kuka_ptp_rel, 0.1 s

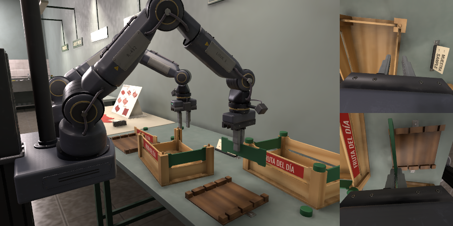R joints 12 37 -12 85 -15 52 75, 507 -384 156, 1 1 -100, -100 -5 -1, 5. L joints -19 60 12 72 -33 62 -55, 537 -26 153, 0 0 -100, 99 -16 0, 28. Torso joints 582. Base. Camera -83 -917 433, 51 84 -20, 85 -53 -3

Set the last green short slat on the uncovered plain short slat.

R: PTP_REL {A1 -2.37, A2 -1.40, A3 0.64, A4 1.44, A5 -0.98, A6 1.29, A7 -0.44}
R: GRIP(0.0)
L: PTP_REL {A1 1.72, A2 -2.61, A3 -0.21, A4 2.62, A5 0.18, A6 -0.54, A7 -0.48}
